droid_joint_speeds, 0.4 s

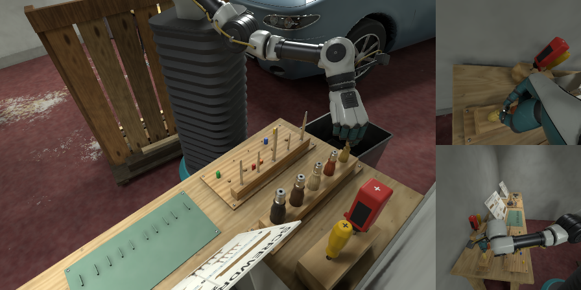R joints 47 3 44 -27 -66 64, 664 -333 121, 10 6 -99, 54 -84 0, 3, tips 15 34 124, 16 59 126, 6 44 65, -10 42 58, -22 41 53. Torso joints 432. Base. Camera 654 -923 598, -43 60 -68, 85 51 -9

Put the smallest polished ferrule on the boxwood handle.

[-0.01, 0.00, -0.10, -0.02, 0.09, 0.05, 1.00, 0.000, 0.000, 0.000, 0.000, 0.000, 0.000, 0.000, 0.000, 0.000, 0.000, 0.000, 0.000, 0.000, 0.000, 0.000, 0.000, 0.000, 0.000, 0.000]
